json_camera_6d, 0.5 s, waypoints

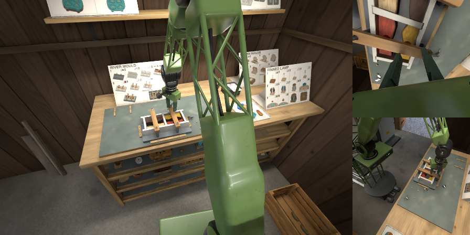R -29 -55 915, 0 74 68, -73 -46 51, 46. Base. Camera 1534, 0 -74 -67
{"arm": {"position": [-0.029, -0.055, 0.915], "rotation": [-0.685, 0.492, -0.537, -0.728, -0.463, 0.505], "gripper": 0.046}, "base": [0.000, 0.000, 0.000]}

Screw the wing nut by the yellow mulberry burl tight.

{"arm": {"position": [-0.032, -0.075, 0.939], "rotation": [-0.684, 0.490, -0.541, -0.729, -0.460, 0.507], "gripper": 0.046}, "base": [0.000, 0.000, 0.000]}
